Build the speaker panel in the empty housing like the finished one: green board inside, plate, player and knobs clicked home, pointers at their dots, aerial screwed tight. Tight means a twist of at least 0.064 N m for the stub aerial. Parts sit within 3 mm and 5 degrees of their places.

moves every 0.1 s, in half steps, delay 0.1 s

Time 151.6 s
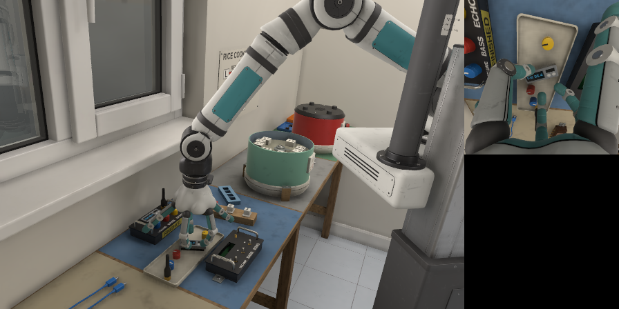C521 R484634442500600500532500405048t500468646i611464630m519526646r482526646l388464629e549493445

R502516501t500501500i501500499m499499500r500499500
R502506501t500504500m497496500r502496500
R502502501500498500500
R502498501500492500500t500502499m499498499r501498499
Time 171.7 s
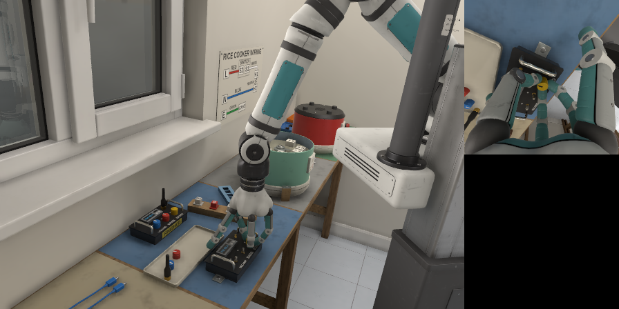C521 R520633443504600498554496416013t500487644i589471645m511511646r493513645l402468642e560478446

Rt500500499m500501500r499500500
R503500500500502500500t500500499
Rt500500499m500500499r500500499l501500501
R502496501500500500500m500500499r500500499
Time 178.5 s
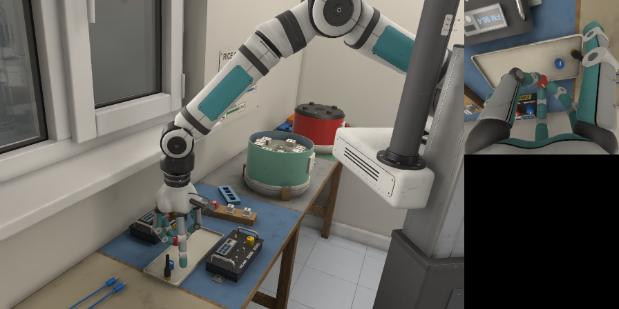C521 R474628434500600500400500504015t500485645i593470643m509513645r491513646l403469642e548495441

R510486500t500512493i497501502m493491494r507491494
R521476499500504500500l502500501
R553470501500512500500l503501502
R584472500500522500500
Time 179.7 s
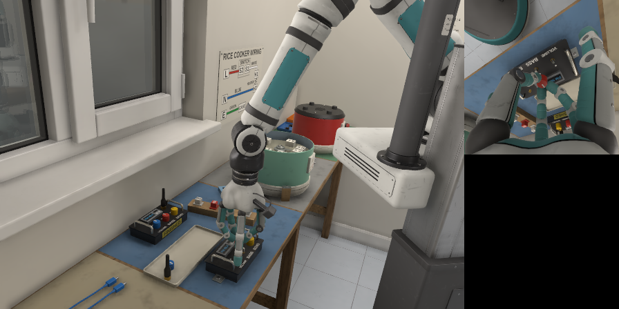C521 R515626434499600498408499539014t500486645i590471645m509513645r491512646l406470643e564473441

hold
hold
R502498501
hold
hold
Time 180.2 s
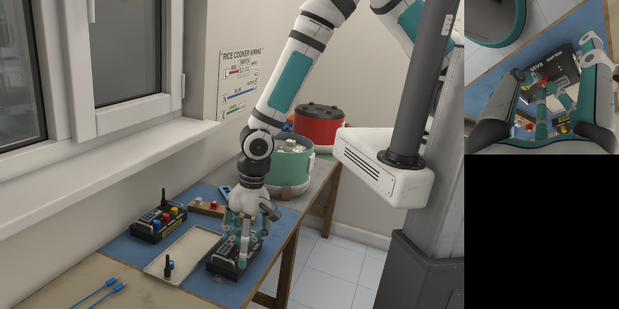C521 R516627434497600497408499540014t500486645i590471645m509513645r491512646l408470644e564473441

R503500500501500498500t500520487i501500499m489485489r512484488l499500499
R502502497505498497500t500528478m484478481r517478480
R501504496507498495500t500529478m484477481r517477480l501500500
R501508498t500528478i499500500l502501501
R502510501m484477480
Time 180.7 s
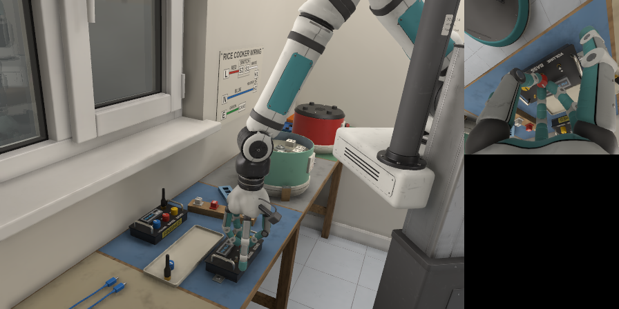C521 R516628433500600501408500539012t500487644i590471645m509513645r492512645l408470644e562475440

R502510501l502501501
R502512501
R502516501
R502498501
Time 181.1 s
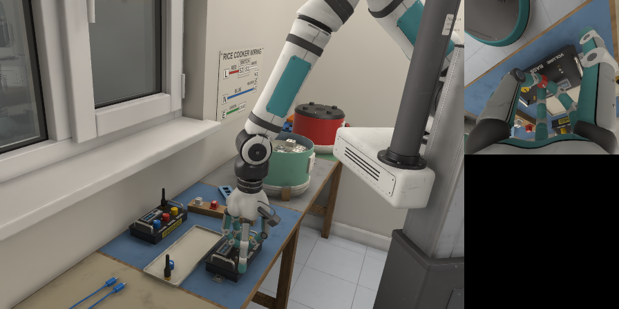C521 R516629433500600501408500539012t500487644i589471645m509513645r492512645l410471645e562476440

hold
hold
hold
hold
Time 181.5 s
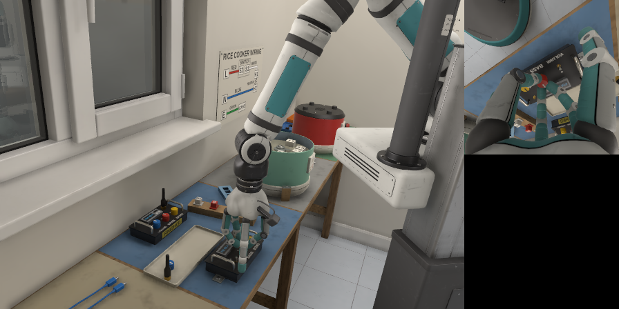C521 R515629433500600501408500539012t500487644i589471645m509513645r492511645l410471645e562475440

hold
R505504504
R505508504500500503500
hold
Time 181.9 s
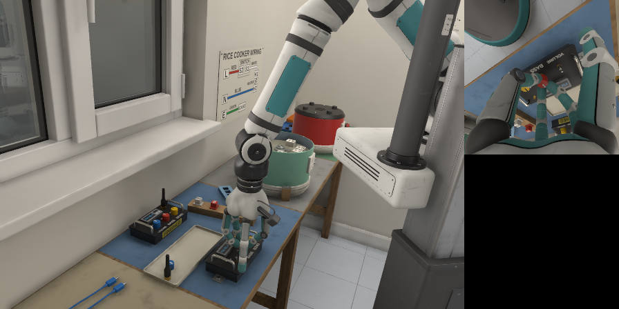C521 R516629434499600501408499539012t500487644i589471645m509513645r492512645l410471645e562475440

hold
R503508500
hold
R506506499
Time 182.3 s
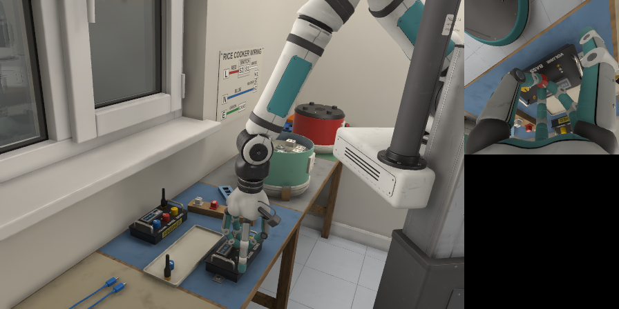C521 R515629433499600501408499539012t500487644i589471645m509513645r492512645l410471645e562475439

hold
hold
R507506501
R508506503
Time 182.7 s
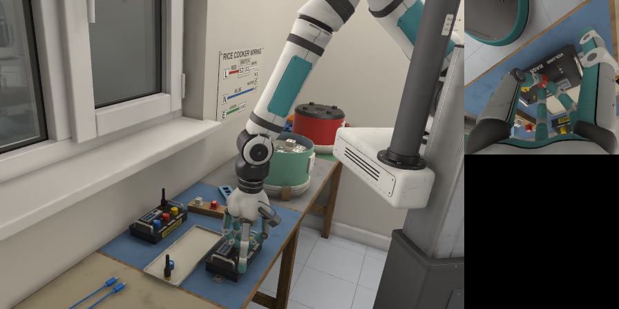C521 R516629433499600501408498539012t500488644i589471645m509513645r492512645l410471645e562475439

hold
R505506504
hold
R504508501
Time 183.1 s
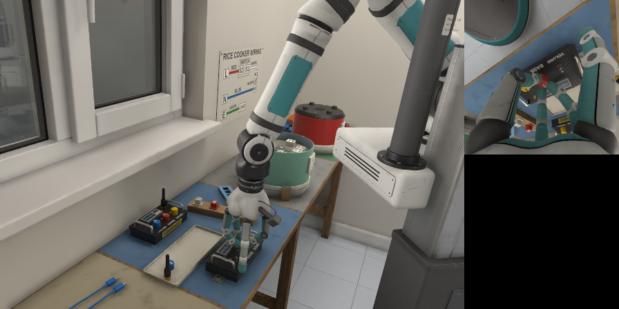C521 R516629434499600501408498539012t500488644i589471645m509513645r492512645l410471645e562475440

hold
R504506501
hold
hold
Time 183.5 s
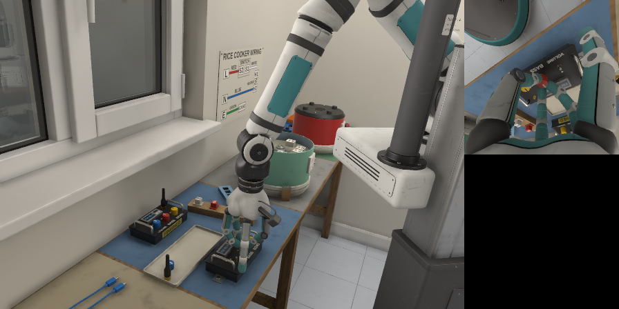C521 R516629434499600501408498539012t500488644i589471645m509513645r492512645l410471645e562475440

R504508501
R504512501
R504516501
R504520501
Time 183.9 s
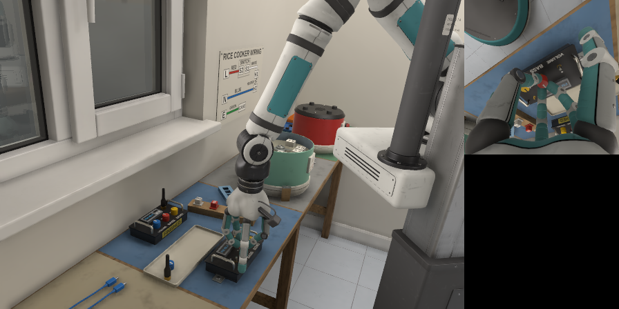C521 R516629433499600501408498539012t500488644i589471645m509514645r493512645l410471645e562475439

R506520502
R503498502
hold
hold
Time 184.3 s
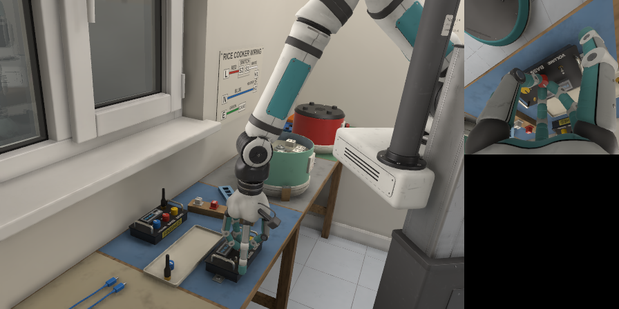C521 R516629434499600501408499539012t500488643i589471645m510514645r493512645l410471645e562476440

hold
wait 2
R504500501
R503502502
hold
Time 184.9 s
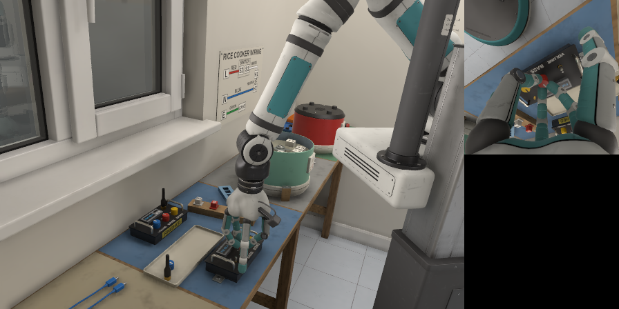C521 R516629434499600501408499539012t500488643i589471645m510514645r493512645l410471645e562475440

R498500499
R500498497
R501498496
R502498497
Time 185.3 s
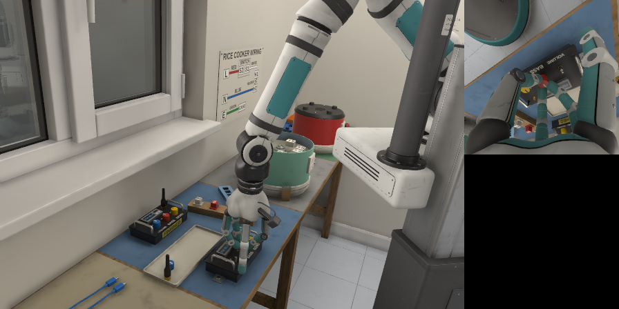C521 R516630434499600501408499539012t500488643i589471645m510514645r493512645l410471645e562476439

R505498497
R506498499
hold
R506500502
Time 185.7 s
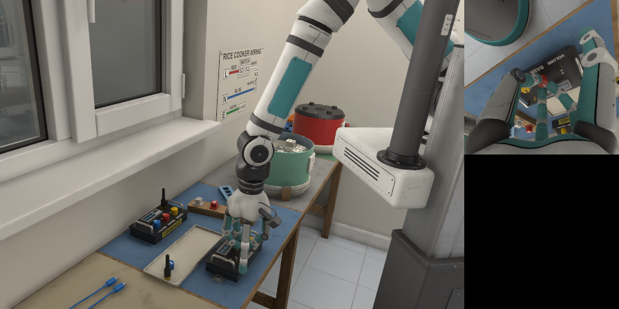C521 R516629433499600501408499539012t500488643i589471645m510514645r493512645l410471645e562475439

R505500504
R502498504
R500498503500500497500
R500498500m482477480r516478480
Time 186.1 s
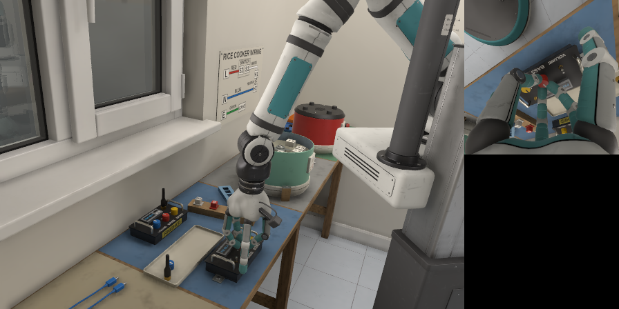C521 R516629434499600501408499539012t500488643i589471645m510514645r493512645l410471645e562475440

R501500498
R502500497
hold
hold
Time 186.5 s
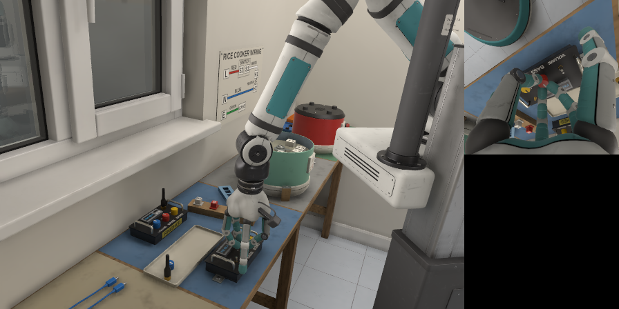C521 R516630433500600501408500539012t500488643i589471645m510514646r493512645l410471645e562476439

hold
R503502500
R503506500
R502508501
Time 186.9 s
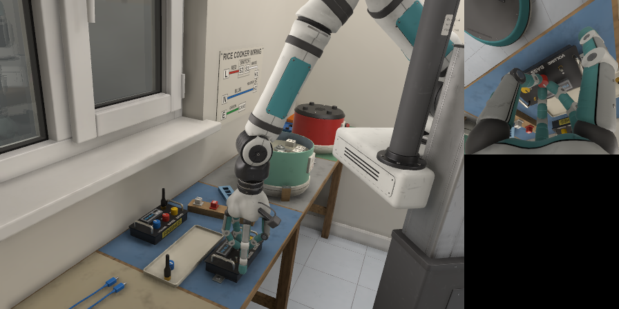C521 R516630433500600501408500539012t500488643i589471645m510514646r493512645l410471645e561476439

R502508501
hold
hold
R501506498
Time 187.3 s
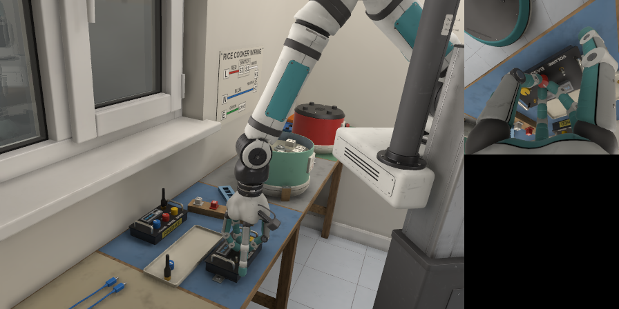C521 R516631434500600501408500539012t500488643i589471645m510514645r493512645l410471645e561477439

R501510498
R503516500
R503520500
R501522498t500527479m483476481r515477481
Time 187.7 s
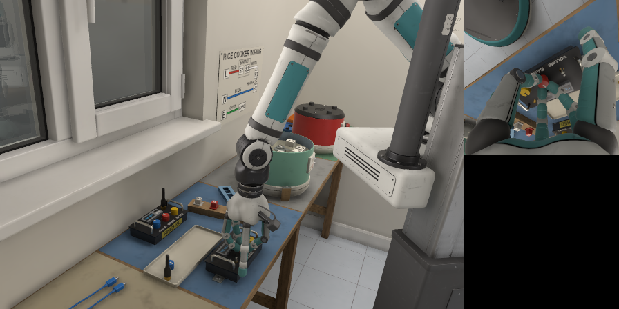C521 R516632434499600501408499539012t500488643i589471645m509514645r493512644l410471645e560477439

R501524498
R503524500
hold
hold
R503518500500508500500
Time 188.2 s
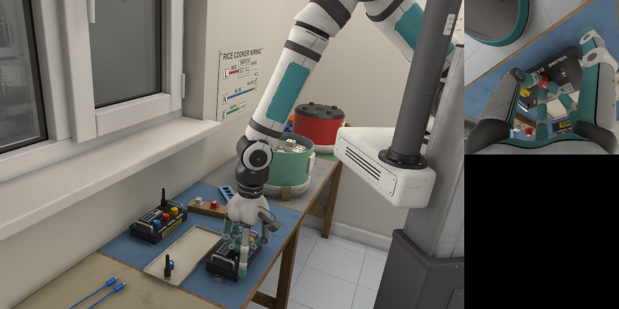C521 R516632434499600501408499539012t500487644i589471645m509514645r493512644l410471645e560478439

R503514500500514500500
R501508498498518499500
R501502498498520499500t500522485m487482487r511482487
R501502498500514500500t500508496m495494496r504493496
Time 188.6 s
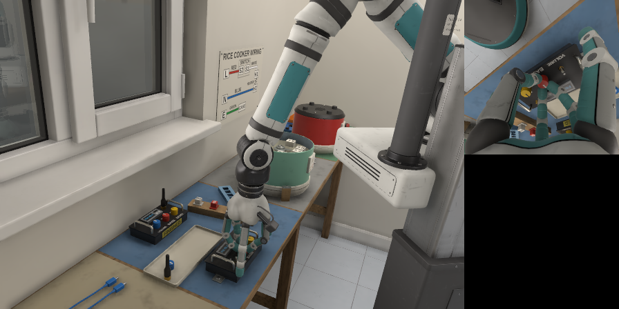C521 R516632434499600501412499548012t500488644i589471645m510513645r494512644l410471645e560477439

R501502498t500499500m499500500r499500500
Rm499501500r499500500
R501502498500502500500t500500499r499500499
Rt500500499m500501499
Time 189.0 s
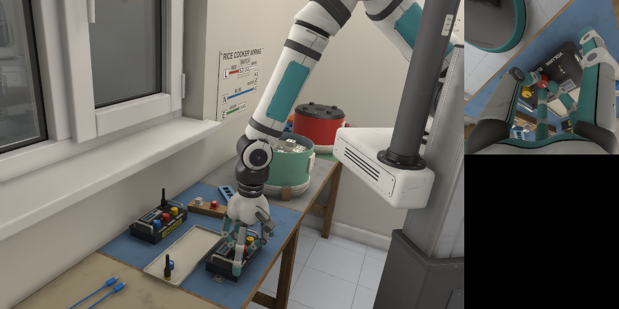C521 R516632433499600501415499552017t500485645i589471645m511514646r492514645l410471645e560477439

R503498500
R500484500t500499499m501502499r499501500
R497462500
R491434498498498509500t500499500
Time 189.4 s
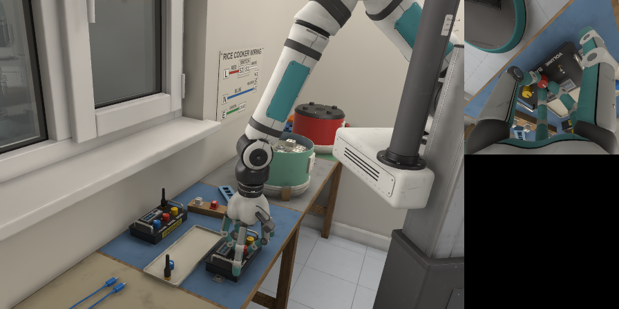C521 R516630433499600501415499552019t500484644i589471645m511516645r491514644l410471645e563475439

R482418496496496518500t500497502i511497494m501501501r498502501l489496494
R481432495495494532500t500496503i516495491m501501502r497503502l485495491
R480458497494494543500t500496502r497503502l482494488
R482476496493496548500t500497501i511496492m501501501l488496491
